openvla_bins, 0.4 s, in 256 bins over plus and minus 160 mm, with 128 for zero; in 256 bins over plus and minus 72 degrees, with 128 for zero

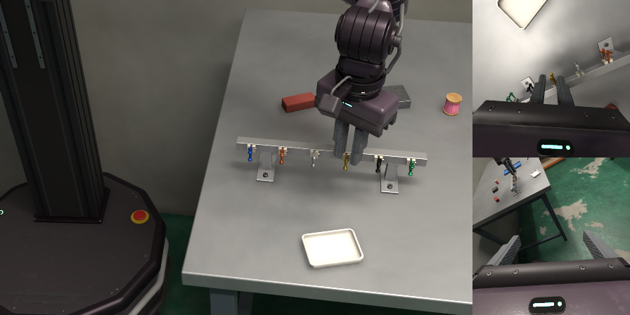R -541 -37 895, 85 46 26, -30 82 -49, 110. L 171 -8 1012, 0 74 67, -76 -43 48, 19. Camera 754, 0 -74 -67

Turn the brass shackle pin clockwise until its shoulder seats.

128 128 128 128 128 128 255 128 128 128 128 128 128 15
